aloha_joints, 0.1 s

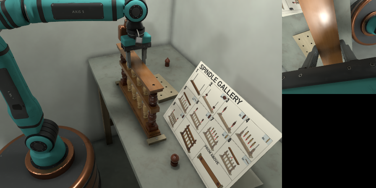R joints 7 -10 101 -1 89 -107, 548 -59 246, 0 -1 -100, -98 -19 0, 54. Camera 413 -864 718, 15 78 -61, 98 -19 0
[0.116, -0.179, 1.762, -0.011, 1.552, -1.875, 0.49]

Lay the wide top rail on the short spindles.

[0.119, -0.179, 1.770, -0.004, 1.545, -1.878, 0.40]
